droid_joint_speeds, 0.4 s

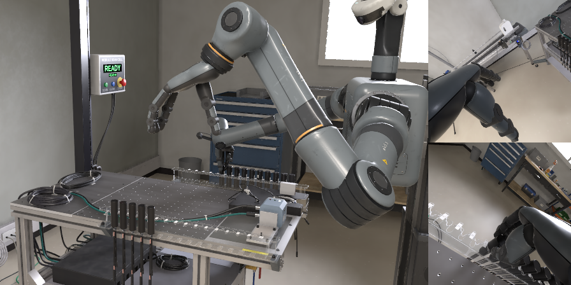R joints 42 61 -54 59 42 -81 110, 588 -609 55, 1 -1 -100, -13 -99 1, 18, tips 16 29 123, 25 64 125, 6 62 125, -14 43 57. L joints 14 69 29 127 75 -105 30, 462 393 414, 0 0 -100, -100 0 0, 96, tips 17 13 122, 29 -106 123, 6 -107 125, -18 -107 121. Torso joints 711. Base. Camera 224 1211 570, 21 -95 -21, -97 -22 3

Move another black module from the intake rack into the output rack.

[0.00, 0.04, 0.03, 0.06, 0.01, -0.04, -0.01, 0.76, -0.002, -0.033, 0.008, 0.001, 0.023, 0.005, 0.000, 0.019, 0.005, 0.000, 0.000, 0.000, 0.00, 0.00, 0.00, 0.00, 0.00, 0.00, 0.00, 0.00, 0.000, 0.000, 0.000, 0.000, 0.000, 0.000, 0.000, 0.000, 0.000, 0.000, 0.000, 0.000, 0.000, 0.000, 0.000, 0.000]
